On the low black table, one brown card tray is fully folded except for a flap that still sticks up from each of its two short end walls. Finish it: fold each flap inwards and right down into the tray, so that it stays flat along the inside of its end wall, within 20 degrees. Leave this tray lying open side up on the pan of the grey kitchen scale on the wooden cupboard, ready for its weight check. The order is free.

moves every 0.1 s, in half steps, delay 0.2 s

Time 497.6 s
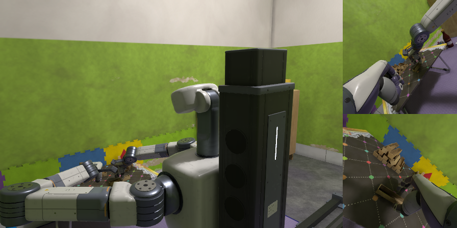C511 R417661586489599513435483574035t515523624i523572625m506573625r490540565l479539558e517602539 L409632522492588546514547413000t521456580i517452624m506457575r490460566l478461560e396589399

R500510500
R500506500
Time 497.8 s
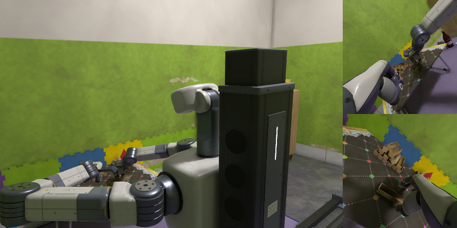C511 R417662586489599513435483574037t515521624i524573625m506573625r490540566l478539559e517603539 L409632522492588546514547413000t521456580i517452624m506457575r490460566l478461560e396589399

hold
Rt500505500i500495500m500495500
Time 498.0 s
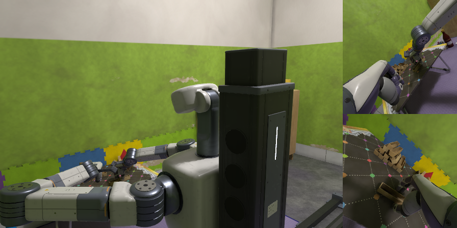C511 R417663586489599513435483574037t515521624i524573625m506573625r490540566l478539559e517603539 L409632522492588546514547413000t521456580i517452624m506457575r490460566l478461560e396589399

hold
Rt500505500i500495500m500495500
Rt500504500i500495500m500495500
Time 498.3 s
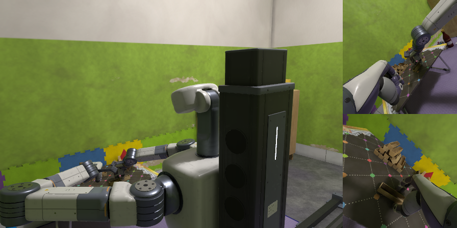C511 R417663586489599513435483574036t515521624i524572625m506572625r490540566l478539559e517604539 L409632522492588546514547413000t521456580i517452624m506457575r490460566l478461560e396589399

Rt500504500i500495500m500495500
Rt500504500i500495500m500495500
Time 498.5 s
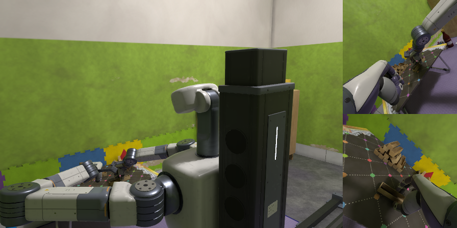C511 R417663586489599513435483574028t515525624i524568625m506568625r490540566l478539559e517604539 L409632522492588546514547413000t521456580i517452624m506457575r490460566l478461560e396589399

Rt500504500i500495500m500495500
Rt500499500i500495500m500495500
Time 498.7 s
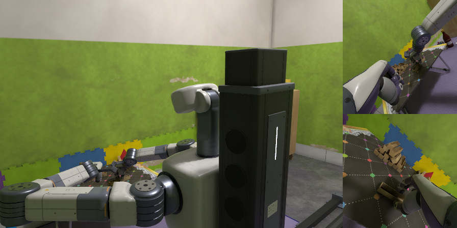C511 R417663586489599513435483574023t515527624i524565625m506565625r490540566l478539559e517604539 L409632522492588546514547413000t521456580i517452624m506457575r490460566l478461560e396589399

Rt500503499i500499499m500499499
Rt500505498r500500498l501500498
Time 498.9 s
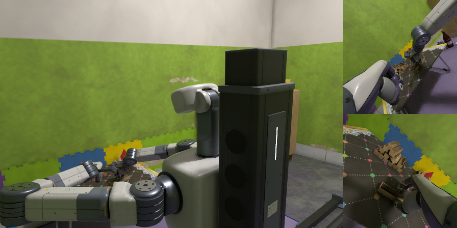C511 R417663586489599513435483574020t515528625i524563626m506563625r490540566l478539559e517604539 L409632522492588546514547413000t521456580i517452624m506457575r490460566l478461560e396589399

Rt501508498i500499499m500499499r500500497
Rl501500497
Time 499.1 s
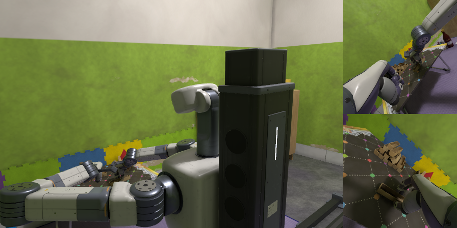C511 R417663586489599513435483574019t515527625i524561626m506561626r490540566l478539559e517604539 L409632522492588546514547413000t521456580i517452624m506457575r490460566l478461560e396589399

Rt500505500i499496500m500497500r500500497
hold
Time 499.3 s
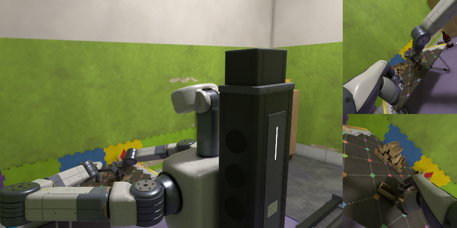C511 R417663586489599513435483574019t515529624i524563625m506563625r490540564l479539558e517604539 L409632522492588546514547413000t521456580i517452624m506457575r490460566l478461560e396589399

hold
Ri500497499r500501499l500501499
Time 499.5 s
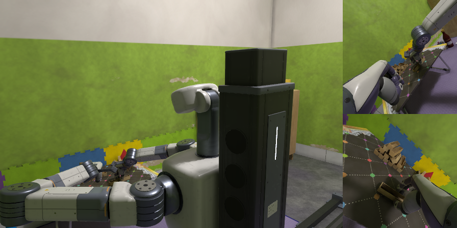C511 R417663586489599513435483574018t515529624i524562625m507563625r490540563l479540556e517604539 L409632522492588546514547413000t521456580i517452624m506457575r490460566l478461560e396589399

R500494500
R500482500
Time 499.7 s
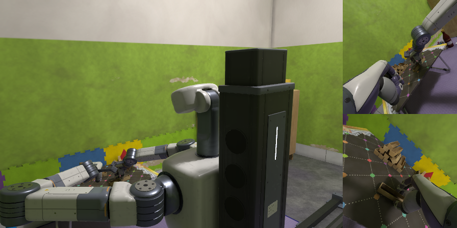C511 R417663586489599513435483574018t515529625i523562626m507562626r490540562l479539556e517604539 L409632522492588546514547413000t521456580i517452624m506457575r490460566l478461560e396589399

R503462502
R508444503
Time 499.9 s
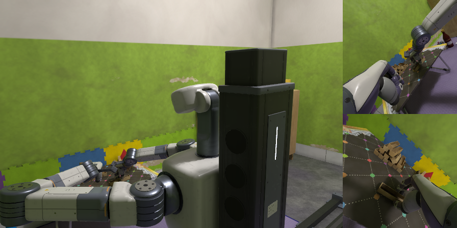C511 R417663586489599513435483574018t515529625i524562626m507562626r490541561l479540555e517603539 L409632522492588546514547413000t521456580i517452624m506457575r490460566l478461560e396589399

R516426509500502500500
R527410518500506500500
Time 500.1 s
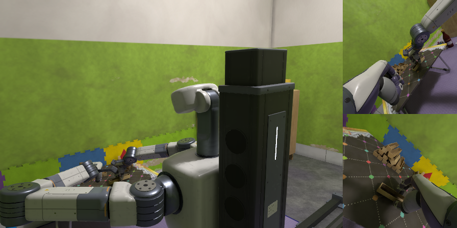C511 R417660586489599513435483574018t515529625i524562625m507562626r490541561l479540555e518602539 L409632522492588546514547413000t521456580i517452624m506457575r490460566l478461560e396589399

R538402529500510500500
R549402535500510500500
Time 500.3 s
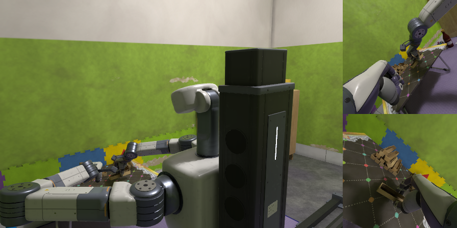C511 R418653587489599513435483574018t515529625i524562625m507562626r490541561l479540555e520598542 L409632522492588546514547413000t521456580i517452624m506457575r490460566l478461560e396589399

R557408541500510500500
R563412546500510500500t501506499
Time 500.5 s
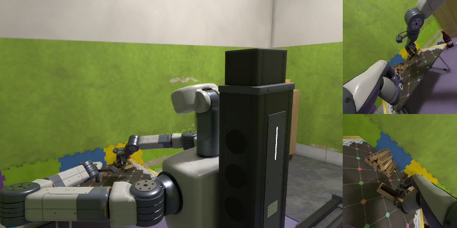C511 R422642589489598513438483576018t515529625i524562625m507562626r490541561l479540555e524592544 L409632522492588546514547413000t521456580i517452624m506457575r490460566l478461560e396589399

R566418548500510500500
R570422550500510500500
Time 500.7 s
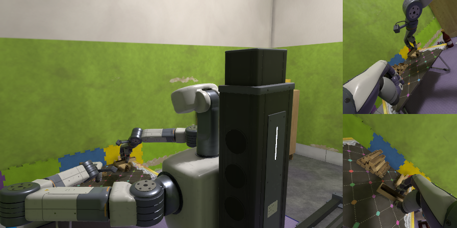C511 R428633593489598514440482578018t515529625i524562625m507562626r490541561l479540555e529587547 L409632522492588546514547413000t521456580i517452624m506457575r490460566l478461560e396589399

R573426553500510500500
R574430554500512500500
